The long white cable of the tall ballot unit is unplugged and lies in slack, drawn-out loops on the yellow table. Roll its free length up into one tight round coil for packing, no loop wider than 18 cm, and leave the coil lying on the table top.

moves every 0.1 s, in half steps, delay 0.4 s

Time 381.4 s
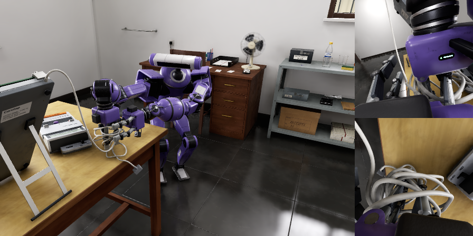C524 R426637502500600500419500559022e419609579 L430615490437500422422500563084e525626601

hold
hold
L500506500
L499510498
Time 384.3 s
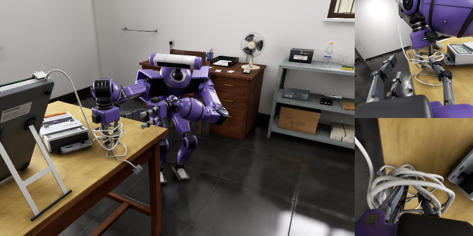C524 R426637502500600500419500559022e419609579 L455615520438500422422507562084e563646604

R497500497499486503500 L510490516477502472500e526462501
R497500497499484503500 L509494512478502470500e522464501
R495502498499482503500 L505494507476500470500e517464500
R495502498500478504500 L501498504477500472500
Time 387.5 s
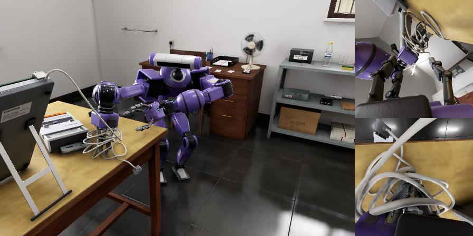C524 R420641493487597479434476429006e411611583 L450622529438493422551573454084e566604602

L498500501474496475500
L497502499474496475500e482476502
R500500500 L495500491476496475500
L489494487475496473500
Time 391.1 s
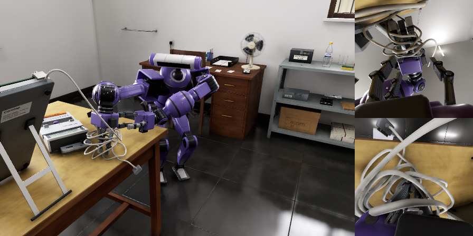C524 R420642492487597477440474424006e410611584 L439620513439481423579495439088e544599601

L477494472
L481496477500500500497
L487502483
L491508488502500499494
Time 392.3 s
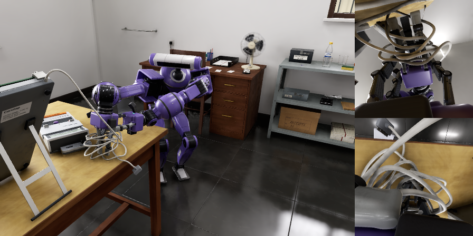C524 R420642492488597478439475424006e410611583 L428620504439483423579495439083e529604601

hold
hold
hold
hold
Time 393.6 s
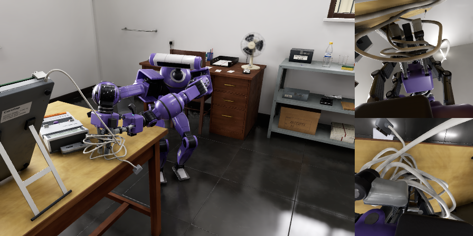C524 R420642492487596477440474424006e410611584 L427622503438487423578495438082e529605601

L494520489508498493500
L494522489508498493500
R501492502 L492522490508498493500
R503486503 L492520490506500493500
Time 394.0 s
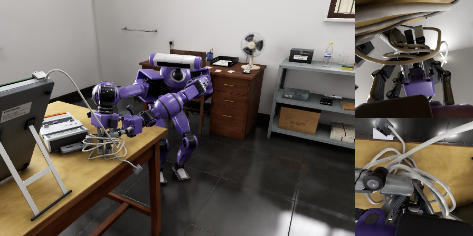C524 R420642492488596477440474424005e410611584 L426625502438493422578496438081e527605601

R507476506 L493520494505500496500
R510466509
R510458511
R510454511
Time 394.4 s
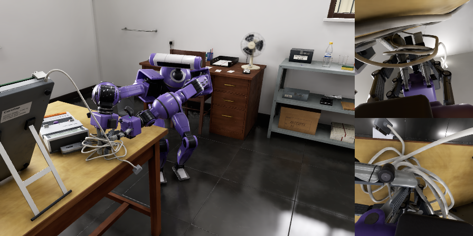C524 R420642492487597477439474425005e410611584 L425628499439500421579495439082e524604602

R508458510 L494532496505502496500
hold
hold
R508476505 L495536498
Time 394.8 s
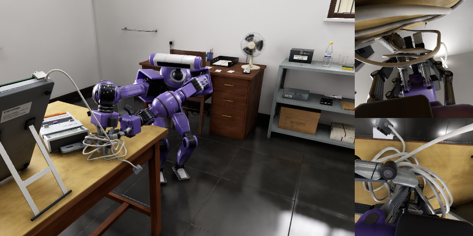C524 R420640493486597478439474425005e410610583 L425626499439499421579495439084e523603602

R505486502 L495532498
R504492500 L493526498
R503494501 L494518500503500497515
R505492502 L496514500
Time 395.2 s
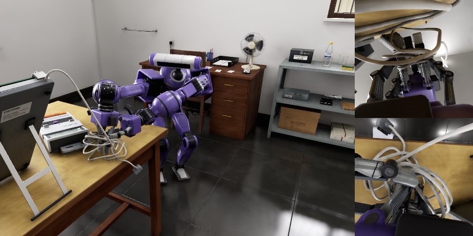C524 R420640493486596478440474425005e410610584 L425626499439499421579496439084e524603602

hold
hold
hold
R501490502
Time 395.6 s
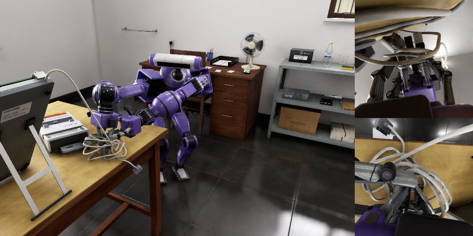C524 R420641492487597477439474425005e410611584 L425627500439501421579496439082e523603602

hold
hold
L501510504
L511510517e516476503
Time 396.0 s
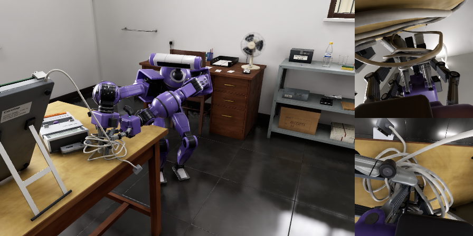C524 R420641493487596477440474424006e410611584 L425627499439501421579495439098e523603602

L524508530
L532502540
L536494540502500499500
L532496540e549472499
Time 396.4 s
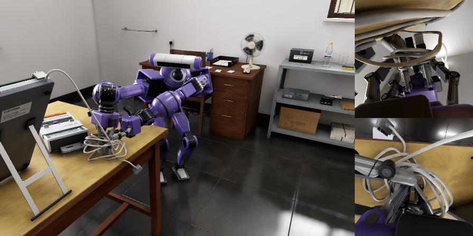C524 R420641493486596477440474424006e410611584 L425628500439501421579495439098e523603602

L522492532e547486500
L513494519
hold
hold
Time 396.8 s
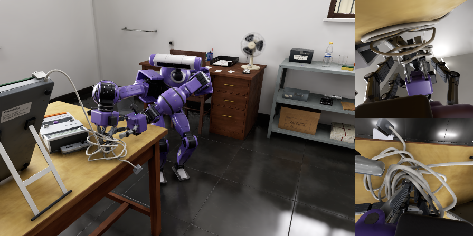C524 R420640493487596477440474425006e410611584 L432628508439502421579495439099e531595603

hold
hold
hold
hold
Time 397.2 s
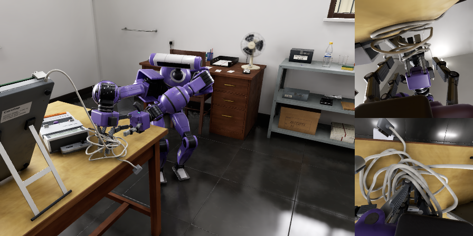C524 R420640493487596477440474425005e410610584 L434628511439502421579495439099e537593602

L505496509504500500500
L513492517508500504471
L516488522512500510500e534492500
L517490524518500515500e542502497
L517490524521500518500e540502498
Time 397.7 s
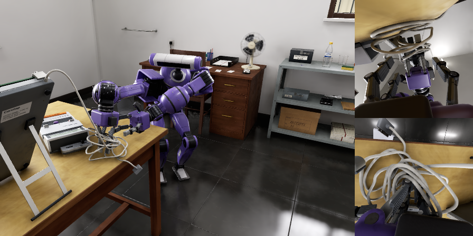C524 R420640493487596477440474425005e410610584 L434627512439502421579496439099e537593602

L515490522523500521460
L514492514524498525470
L510496509524498525500
L505500507522498526500
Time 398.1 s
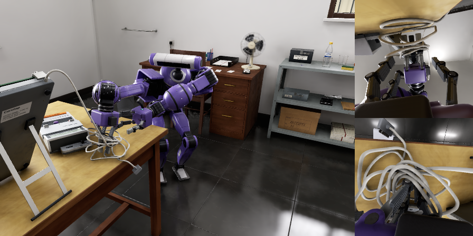C524 R420640493487596477440474425006e409610584 L438625516439506421579509440092e543591603

L503500503523496528500
L503504501523496528500
L503502501522498526500
L503504501522498526500
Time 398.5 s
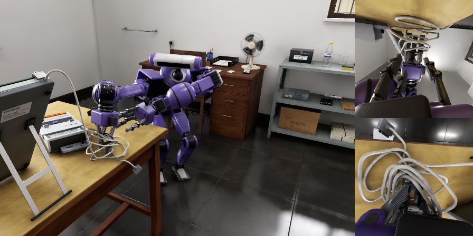C524 R420640493487596477440474424006e410610584 L440624519439508421576534445056e550592603

L503502503522496526500
L501504504525496527500
L501502502523496528500e508518497
L503504501522496526500
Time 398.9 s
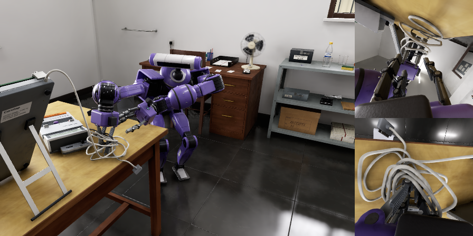C524 R420640493488596477440474424006e410610584 L441624520439510421569556454056e553597601

L503502503522496526500
L501504504522496526500
L500506500522498526500
L499508498522498526500
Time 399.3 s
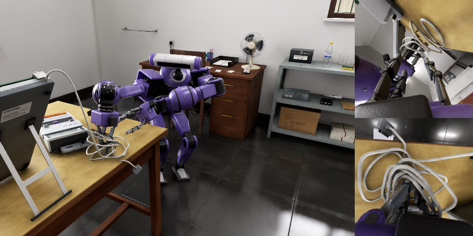C524 R420640493487596477440474424006e410610584 L441625520440511421555578469056e555602601

L499508496522496524500
L496508495521496522500
L493508494521496522500
L496510495521494522500
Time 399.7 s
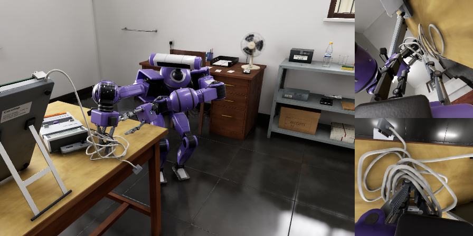C524 R420640493487596477440474424006e410610584 L442626521439513422538591485056e557608600

L496510495520494520500
L499506496513498512500
L499502498504500505500
hold
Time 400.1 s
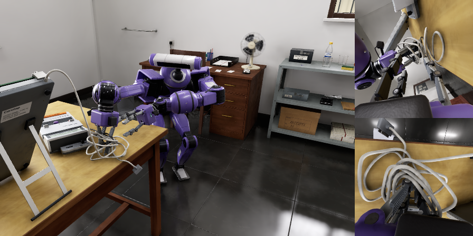C524 R420640493487596477440474424006e410610584 L441628520440515422521598502056e556613599

hold
L490502489496500501486
L480504475493500505500
L476508470493500505500
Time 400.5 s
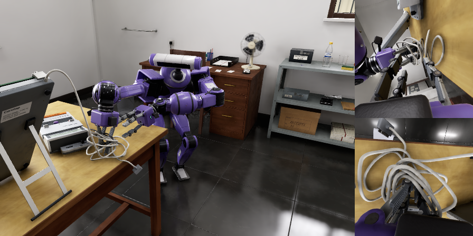C524 R420640493487596477440474424006e410610584 L440629519440516422513599510056e556617599

L479508472493500505500
L480506475494500507500
L481506477494500507496
L484506480495500504500
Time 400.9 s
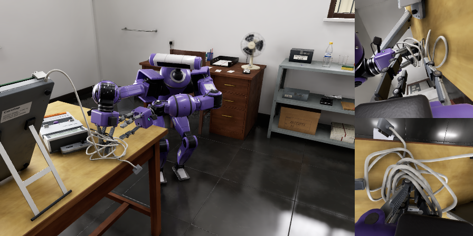C524 R420640493487596477440474424006e410610584 L438630515439513421511599507056e553620599

L487502483
L489500487498500501500
L491498488
L491498488
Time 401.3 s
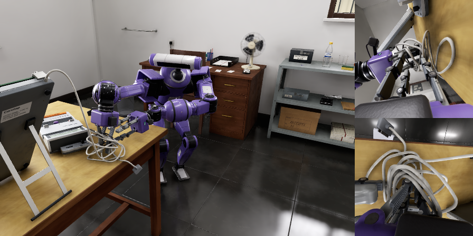C524 R420640493487596477440474424006e410610584 L434631510439508421508600503040e546626598

L492496490
hold
hold
hold
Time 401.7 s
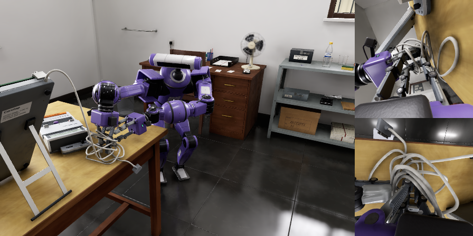C524 R420640493487596477440474424006e410610584 L431631507439506421507600502040e542628599

hold
R503494501 L499500496498500501497
R503490503 L499500496497500503496
R504488505 L497500497
R503488503 L496500495
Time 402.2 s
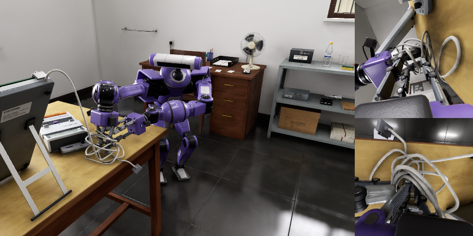C524 R420640493488597477440475424005e410610583 L430631506439506421507600502040e540628599

R501492502 L496498495500500500488
L496500495500500500490
L495502493499500498490
L493504492499500498490
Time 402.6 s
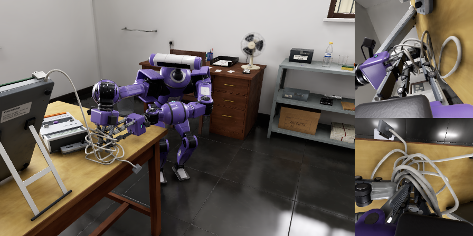C524 R421639493488597477440475424005e410610584 L430631506438504421506600500036e540630599

L495502493500500500490
L495502493500498500490
hold
hold
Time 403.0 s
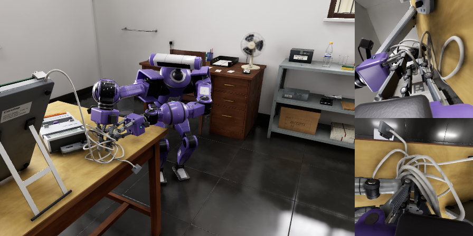C524 R420638493488596477440474424005e410610584 L429631505438504421506600500025e538629599

L499504496499498498491
L499504496499498498491
L499506496501498497493
L500508496501498497494
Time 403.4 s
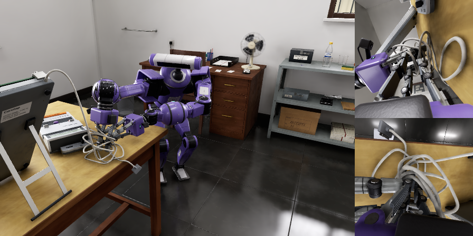C524 R420638493488597477440474424004e410610584 L429631504438503422505600500019e537629599

L500508496499498498494
L500508496499498498495
hold
hold
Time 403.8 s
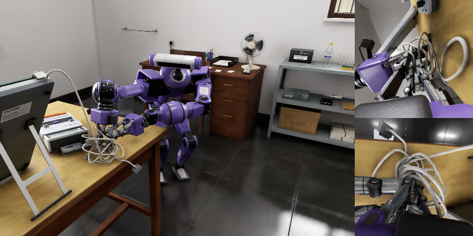C524 R420638493488596476440474424005e410610584 L428630504438503422505600500011e537629599

L496504501
L494502507
L491500510
L487502511e494484500
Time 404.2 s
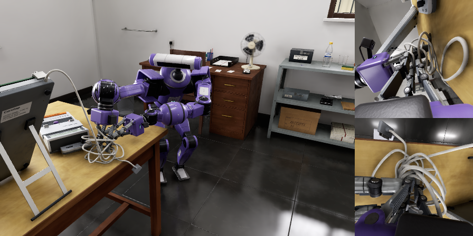C524 R420638493488596476440474424005e410610584 L428630504438503422505600500010e537630599

L485504512e491486499
L483504513501502497500e492496501
Le494500500
hold
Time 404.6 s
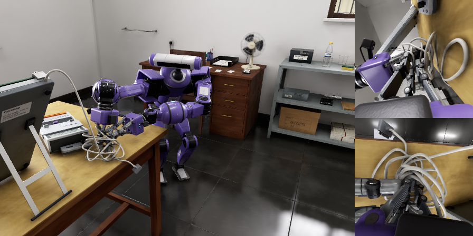C524 R420638493488596476440474424005e409610584 L428630505439503421505600500010e537630599

hold
hold
hold
hold
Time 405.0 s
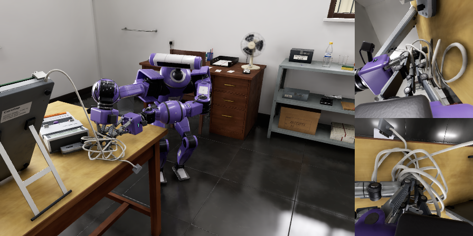C524 R420638493488596477440474424006e409609584 L427630506440504420506600500009e536628599

L496502501
R506496498 L501502497
R506490500 L503502497
R506486504 L501502497
R506482504 L501502497
R506480504 L500502496
R506480504 L502504495
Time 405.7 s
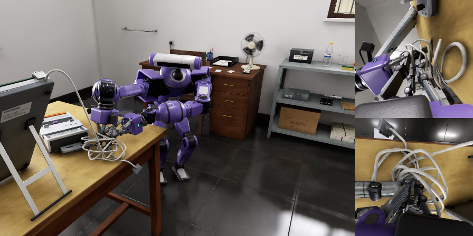C524 R420638493487596477440474424005e410609584 L427630506439504421506600500009e536628599

R507478506
R507478506
R505480507 L497512499
R504482505
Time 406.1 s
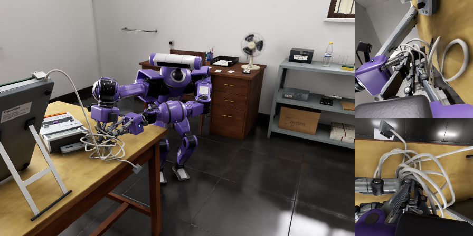C524 R421635494487596477440474425005e411608584 L428629505439503421506600499009e537628599

hold
hold
hold
hold
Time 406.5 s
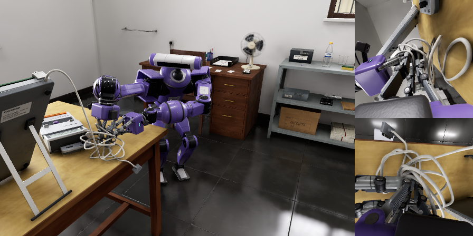C524 R421633494487596477440474425005e411608584 L428629505439502421505600499009e537628599

hold
hold
L502512499
L505514502
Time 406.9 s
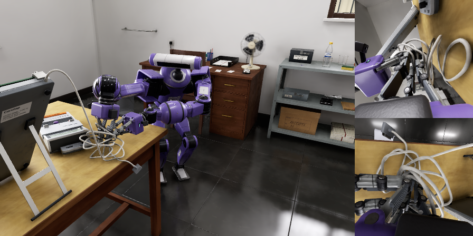C524 R421632494487596476440473425004e411607584 L428629505439502421505600499009e537628599

R503488503
R503486503 L504512500
R501482504
R504480505
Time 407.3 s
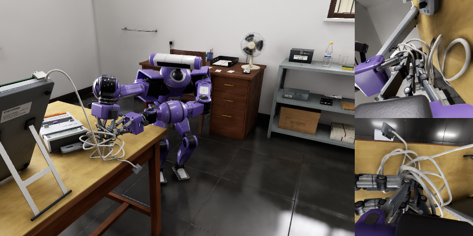C524 R421632494487596476440474425005e411607584 L428629505439503421505600499010e537628599

R502480506 L500514500
R501482504
R501486504
hold
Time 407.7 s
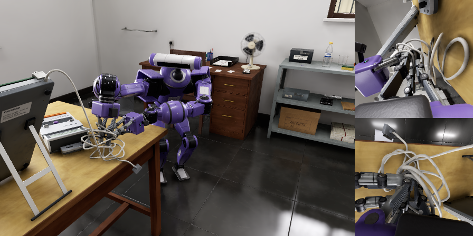C524 R422631495487596476440473425006e411607584 L429629506439502421505600499010e538629599

hold
L499518498
hold
hold
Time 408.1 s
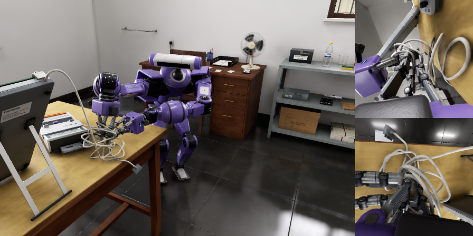C524 R422629495487596476440473425006e411606584 L429628506439502421504600499010e538629599

R501486504 L502518499
R502482506 L504518499
R504480505 L505520496
R502480506 L504522494
R502478506 L506524493
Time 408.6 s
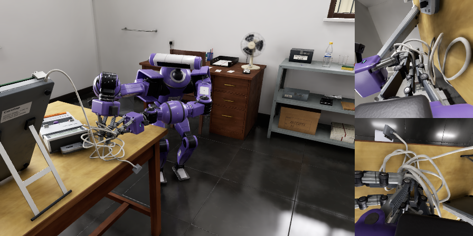C524 R422629495487596476440473425006e411606584 L429628506439502421504600499010e538629599

R503476508 L506524493
R503474508 L508526493
R501474508
hold
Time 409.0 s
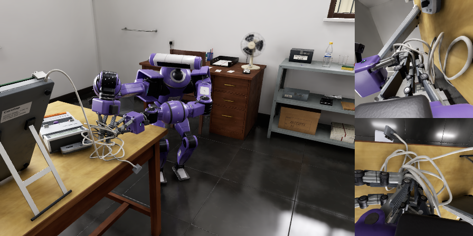C524 R422628495487596475440473425006e411606584 L429627506438501421504600498010e539629599

L505532492
R500480506
hold
R500482506
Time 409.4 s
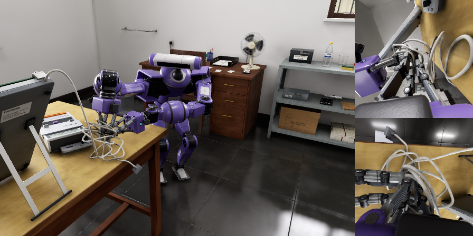C524 R422627496487596475440473425006e411605584 L429627506438500422503600498010e539629599

R500492504 L504532492
R496502501 L502530495
R496508501 L499526496
R496508501 L496520500
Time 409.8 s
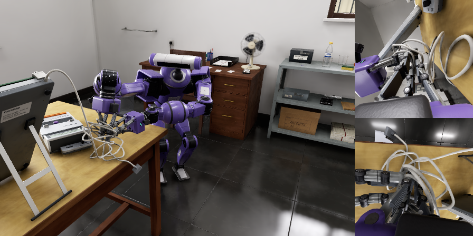C524 R422626496487596475440472425006e411605584 L429627506438500422503600498010e539629599

R498508501 L492516503
R500506500 L489512504
R500504500 L485510506
L486506507
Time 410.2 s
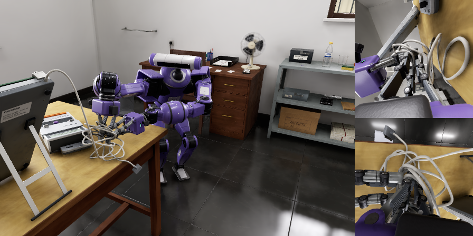C524 R422629495488596475440473425005e411606584 L429629506438502421504600499010e539629599

L486504509
L488504509
hold
hold
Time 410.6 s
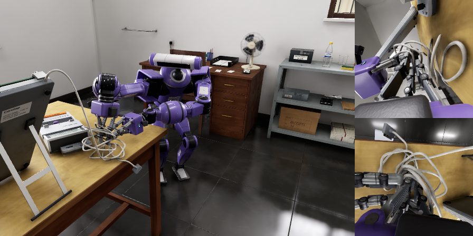C524 R421630495487596476440473425005e411607584 L427630506440503420506600500009e537629599

R508496499
R509490501 L492506507
R510486503502500499500
R510484503 L494508507
R510482503
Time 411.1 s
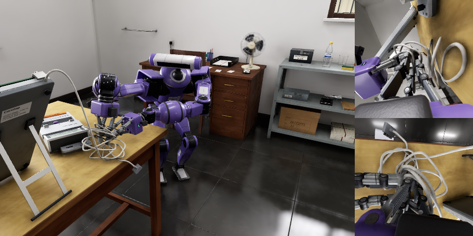C524 R421630495487596477440474424005e411607584 L427630506440503420506600500009e536629599

R510480503 L495514504
R508478504
R508476504
R508480504
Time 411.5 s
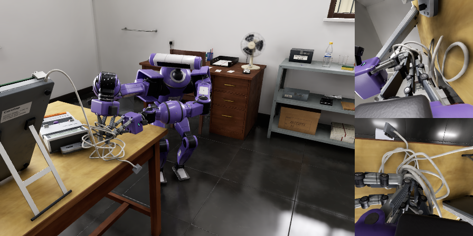C524 R421629495487596477440474424005e411606583 L427629506440502420506600499010e537629599

hold
hold
hold
hold
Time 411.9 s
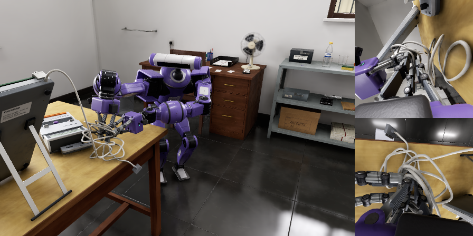C524 R421627496487596477440473424006e412605583 L428628507439501420505600498010e537629599

hold
R500486506
R493488509
R488488513 L494522502
R487490516
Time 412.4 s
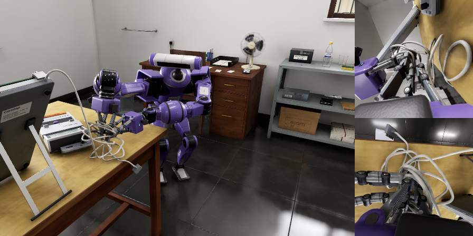C524 R422627496486596477440473424005e412605583 L428628507439501420505600498010e537629599

R485490516
R482492515
R485492512
hold
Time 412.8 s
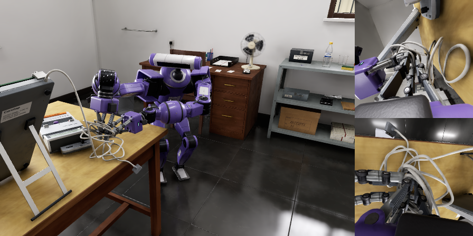C524 R420627497487596476440473424005e410606585 L426628508438501421505600498010e537629599

hold
L516518486
hold
hold
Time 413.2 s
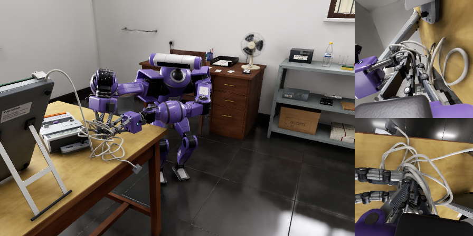C524 R418627499488596476440473425005e407606586 L425628509437502423505600498010e537629599

R491496503
R487502500
R485506499
R485508499
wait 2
